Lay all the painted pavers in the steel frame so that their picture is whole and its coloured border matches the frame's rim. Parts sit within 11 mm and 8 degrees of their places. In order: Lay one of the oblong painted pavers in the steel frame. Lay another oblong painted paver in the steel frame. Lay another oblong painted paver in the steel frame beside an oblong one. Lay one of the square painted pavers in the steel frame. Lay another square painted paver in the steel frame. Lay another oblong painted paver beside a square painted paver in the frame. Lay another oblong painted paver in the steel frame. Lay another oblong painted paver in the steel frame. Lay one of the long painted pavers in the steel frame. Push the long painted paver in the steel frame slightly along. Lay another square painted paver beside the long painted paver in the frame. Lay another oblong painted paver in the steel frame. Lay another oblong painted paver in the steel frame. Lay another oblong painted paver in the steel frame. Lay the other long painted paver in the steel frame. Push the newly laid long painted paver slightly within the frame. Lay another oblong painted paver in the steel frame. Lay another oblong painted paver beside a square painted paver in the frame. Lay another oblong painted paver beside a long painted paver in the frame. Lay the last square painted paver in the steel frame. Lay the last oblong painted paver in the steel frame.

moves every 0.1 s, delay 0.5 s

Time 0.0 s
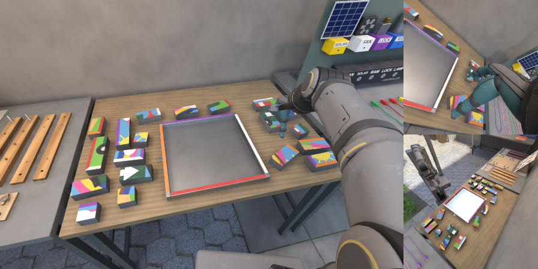C546 R556597355500600500508500600081t513490603i518589604m503590605e539548253

hold
R501500501 B502503502
B506511507
R500500501 B511522514
B517534521
B522544527
B526552533
B529558537
B531562539
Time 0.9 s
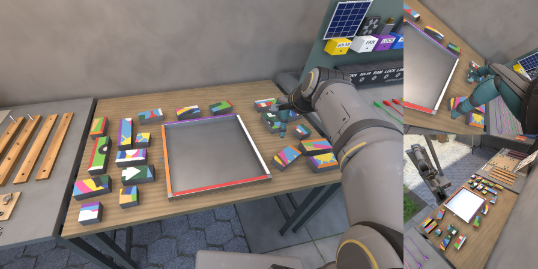C546 R556597356500600500508500600081t513490603i518589604m503590605e538548253

B531563539
B530562539
B529559537
B527554534
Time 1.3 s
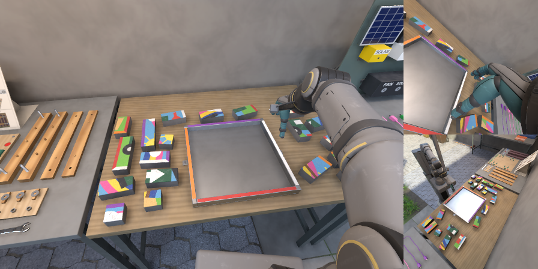C546 R556597355500600500508500600081t513490603i518589604m503590605e542548251

B523546529
B518536523
B513525516
B507513508
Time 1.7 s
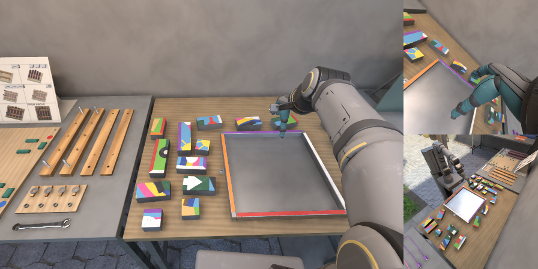C546 R556597355500600500508500600081t513490603i518589604m503590605e542548251

hold
hold
hold
R499500501
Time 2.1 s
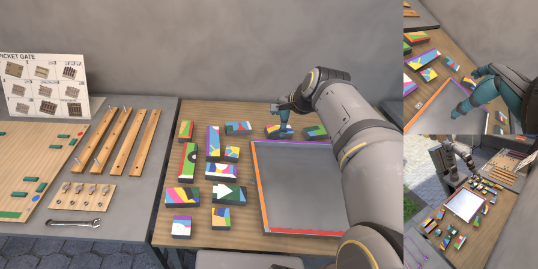C546 R556597355500600500508500600081t513490603i518589604m503590605e541548252

hold
hold
R500501501
R499506501t500505501i500495501m500495500
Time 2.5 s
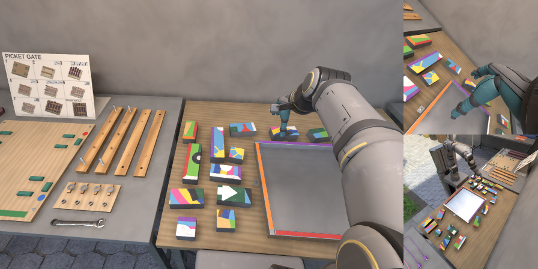C546 R556597355500600500508500600081t513490603i518589604m503590605e539548253

R496515504500499500500
R486528512500496499500i500495501m500495500
R473540522500493498500t500505500i500496500m500495500
R457551534500488496500t500506501i500497501m500499500
R445558543500483495500t500520501i500488501m500494500
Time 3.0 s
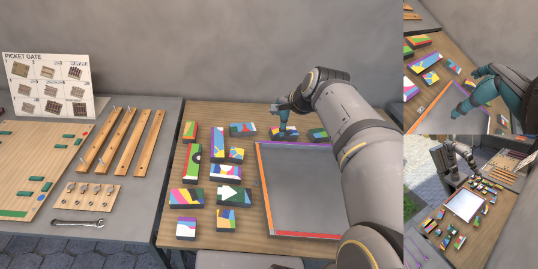C546 R556597355500600500508500600081t513490603i518589604m503589605e539548253

R437561549501478494500t500504500i500498500m500498500
R434560552501475494500t501514500i500491500m500494500
R433554552503472493500t500491499i500506499m500501500
R433546551504469492500t500491499i500505499
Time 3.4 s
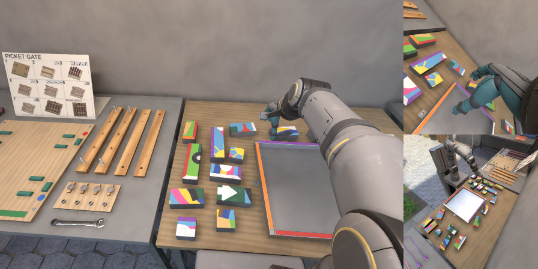C546 R550606360502600500503500600073t513497604i518582606m503583605e540548256

R433532550505464491500
R435520548506461491500
R440509545508458492500
R446503541509457492500
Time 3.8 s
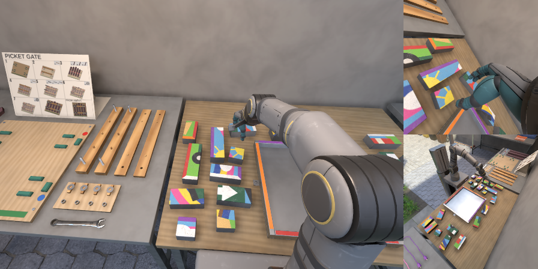C546 R533623373508600501483501599058t513507605i518575606m503579605e540550274

R454501536510458493500
R461502532511459494500
R468511527511461496500
R474520522510463497500
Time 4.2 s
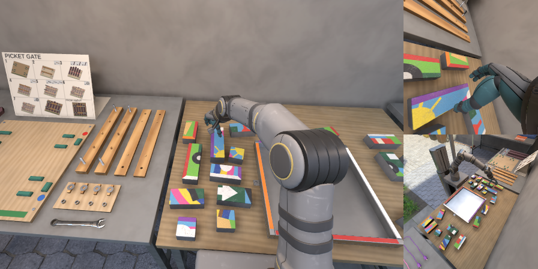C546 R512636390516598509447501585069t513499604i518580605m503581605e539561295

R482529516508470498500
R487533511507478499500
R493530506504487500500
R497524503
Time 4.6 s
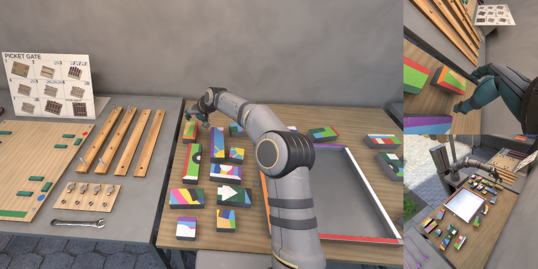C546 R493638405515595528411501546070t513498604i518580605m503581605e539575309

R499514501501498500500
hold
hold
hold
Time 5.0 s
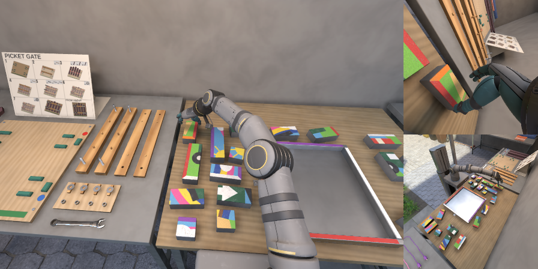C546 R487647410506591540401500514070t513498604i518580605m503581605e538592317

hold
hold
hold
hold
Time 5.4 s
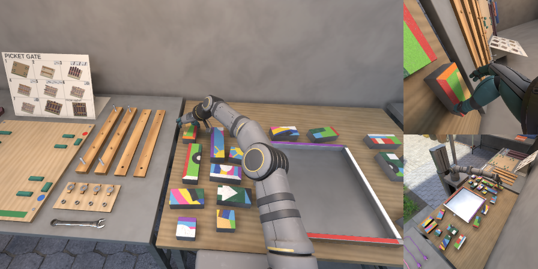C546 R486652411505591542401500511070t513498604i518580605m503581605e537597319

hold
R502499499
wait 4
R501504500
R502509499500499501500
R502517499
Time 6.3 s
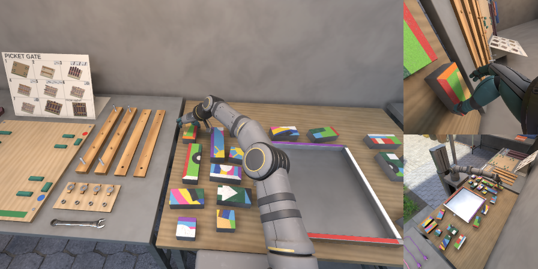C546 R486652411505591542401500511070t513498604i518580605m503581605e537596319

R502521499t500504500i500497500m500497500
R502521500i500498500m500499500
R501517500t500513501i500492501m500496500
R501510500t500504500i500496500m500496500
Rt500504500i500496500m500495500
Rt500498500i500497500m500495500
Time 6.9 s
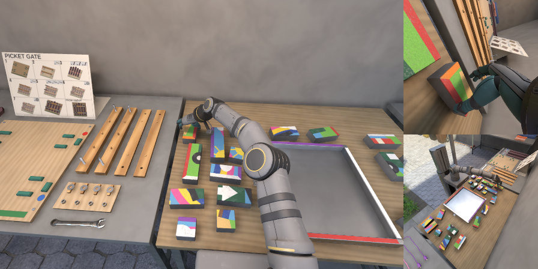C546 R487654411504591542401500511070t513498604i518580605m503581605e538598319

Ri500502500m500495500
Rm500495500
Rt500508500i500496500m500498500
Rt501521498i500486499m500494499
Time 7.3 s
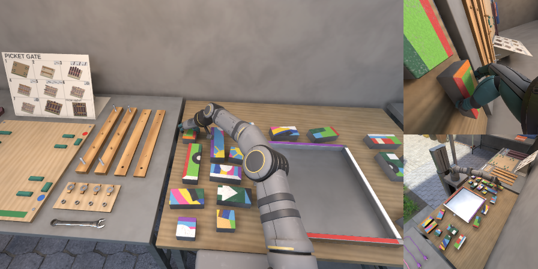C546 R487660411504591542401500510059t513505605i518575606m504578605e538600319

Rt502532495i499479498m500490498
Rt502531494i499480498m500489498
Rt502532493i499479497m500487498
R501493500500501500500
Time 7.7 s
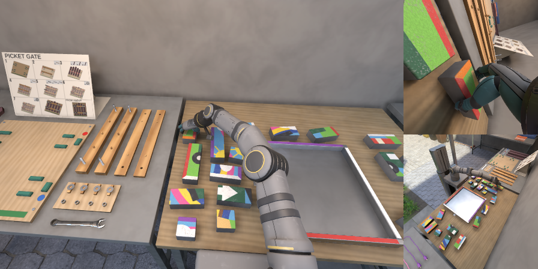C546 R487661411504591542401500510058t513503605i518575606m504572605e538601320

R501486499500503500500
R500474499500508500500
R500464497500514500500
R499458494500521500500
R499460492500526500500
R500469490500528500500
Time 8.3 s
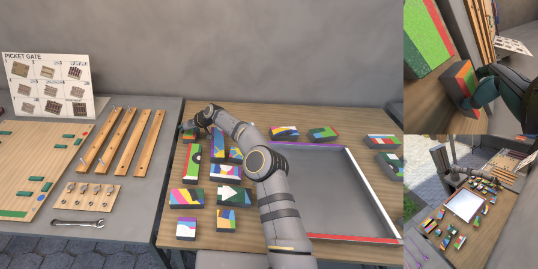C546 R487661411504591542401500510053t513507605i517572605m503572605e538601319

R501480488501528500500
R501489486501527500500
R501494484501527500500t499532493i500479497
R501496482500527501500
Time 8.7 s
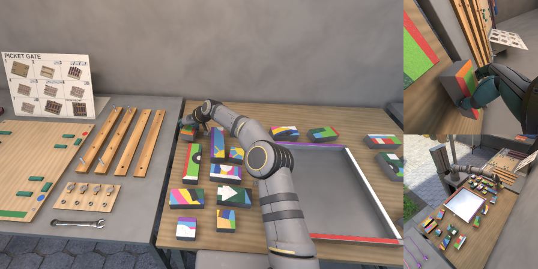C546 R487652410510591541403500523053t514507605i517572605m503572605e538591317

R502496480500526500500
R502496476500526500500
R502496472500526500500
R503497466500527500500
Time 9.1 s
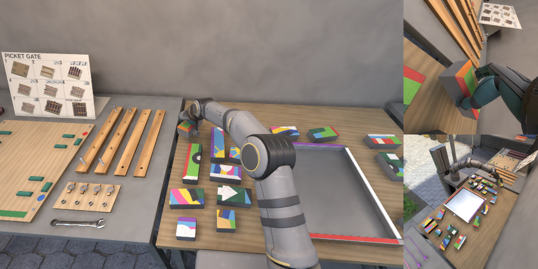C546 R487645406522591536415500553053t514507605i517572605m503572605e531578309

R504497460500528500500
R505497450500529500500
R506497440500529500500
R507497430500528499500
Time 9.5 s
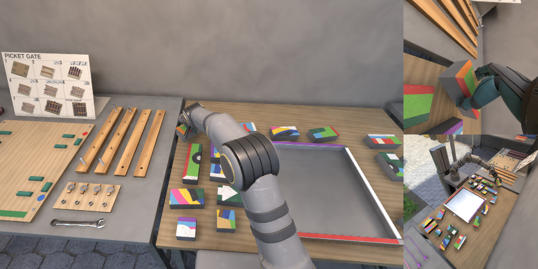C546 R488645400532591528434500575053t513507605i518572606m503572605e518572301

R508497423500525499500
R509498418500522499500
R509498416500518499500e503484440
R510499416499515499500
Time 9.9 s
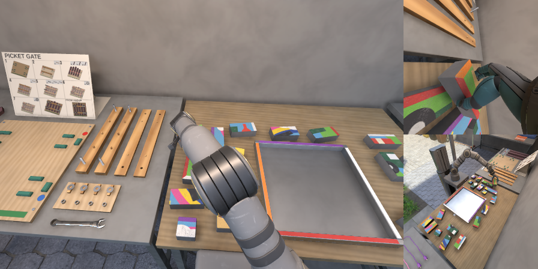C546 R489644387538591517460499592053t513507605i518572606m503572605e506568288

R509499417499511498500
R509499420499508498500
R509499426499506498500
R508499439
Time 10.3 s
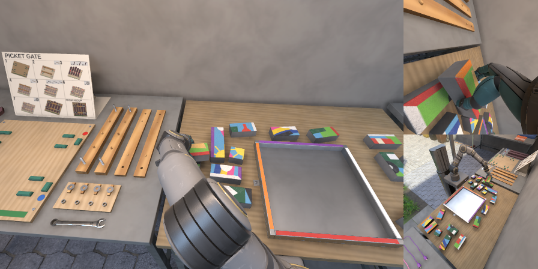C546 R491644363541591506489499599053t513507605i518572606m503572605e500563270

R506499455499503499500
R504499473
R502498487
hold
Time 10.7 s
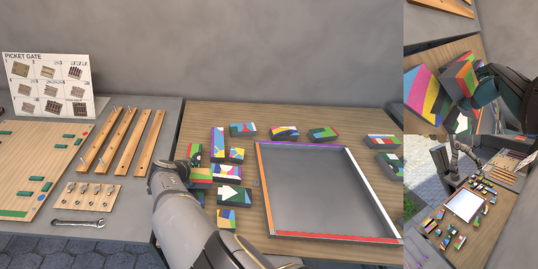C546 R493644336541591500503499600053t513507605i518572606m503572605e506557252

R501498499
R501498500
hold
hold
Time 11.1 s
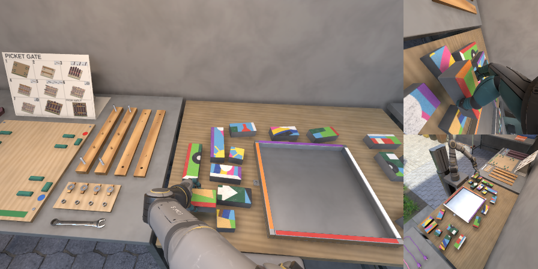C546 R494644319541591498507499600053t512507605i518572606m503572605e516553245

hold
hold
hold
R501499501
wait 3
B500499500
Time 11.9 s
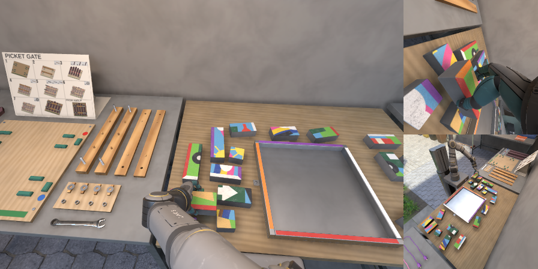C546 R495644318542591498507499600053t512507605i518572606m503572605e517553245

B500494500
B500484500
B501471501
B501458501
B501448501
B501440501
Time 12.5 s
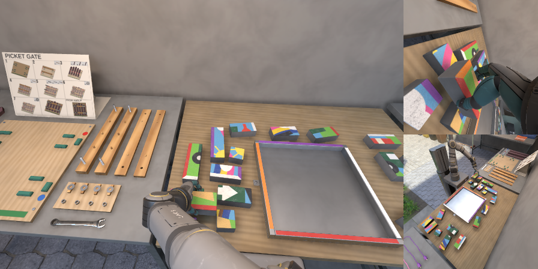C546 R495644318542591498507499600053t512507605i518572606m503572605e516553245

B501434501
B501430501
B501429501
B502430502
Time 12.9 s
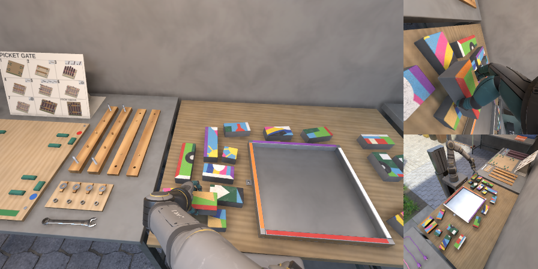C546 R495644318542591498507499600053t512507605i518572606m503572605e517553245

B502433502
B501439501
B501447501
B501457501
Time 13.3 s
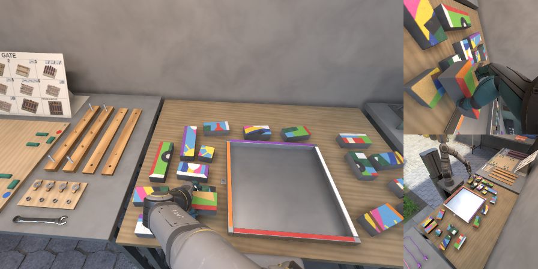C546 R495644318542591498507499600053t512507605i518572606m503572605e517553245

B501468501
B500480500
hold
hold
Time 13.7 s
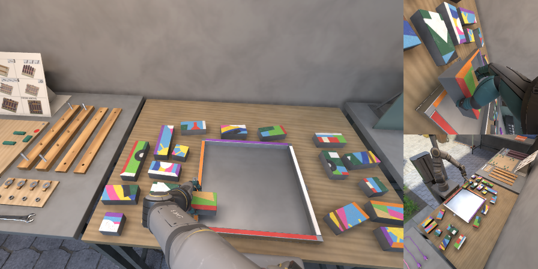C546 R494644318542591498507499600053t512507605i518572606m503572605e516553245

hold
hold
hold
hold
